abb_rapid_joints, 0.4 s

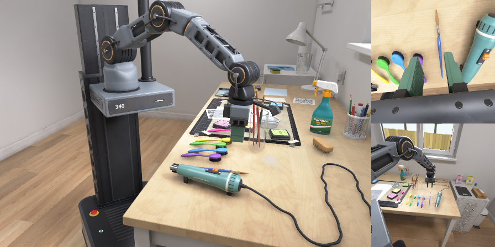R joints -19 60 63 -2 58 -28, 616 185 126, -1 -3 -100, 75 -66 2, 34. Torso joints 540. Camera 1214 -337 453, -82 46 -35, 49 87 0
MoveAbsJ [-18.9,60.0,63.4,-2.1,57.6,-28.4], vmax, fine, tool0;
g_MoveTo 33.6;
Set_torso [539.9];

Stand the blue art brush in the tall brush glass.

MoveAbsJ [-17.4,70.6,57.2,-0.1,51.8,-27.7], vmax, fine, tool0;
